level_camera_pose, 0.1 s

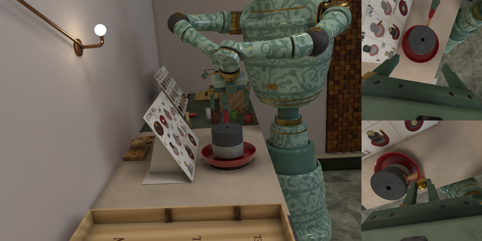R 151 399 1431, 0 100 1, 24 -1 97, 24. L 143 332 1213, -1 91 41, 100 0 2, 110. Base. Camera 603, -3 30 95, 99 10 0
R538600608500600501524499597024 L536583553499591541600500502110 B500500500

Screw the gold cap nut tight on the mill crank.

R537600608500600501524499597019 L536583554
